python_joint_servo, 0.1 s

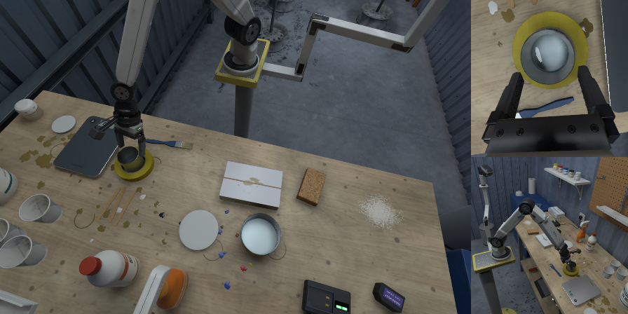R joints 33 32 112 37 17 121, 536 -237 78, 41 -6 -91, -14 -99 0, 68. Camera 808 158 663, -49 -11 -87, -26 96 2
arm.servo_j([0.574, 0.563, 1.957, 0.647, 0.291, 2.115])
arm.gripper.move(0.068)

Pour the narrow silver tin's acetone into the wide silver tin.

arm.servo_j([0.567, 0.619, 1.935, 0.716, 0.263, 2.048])
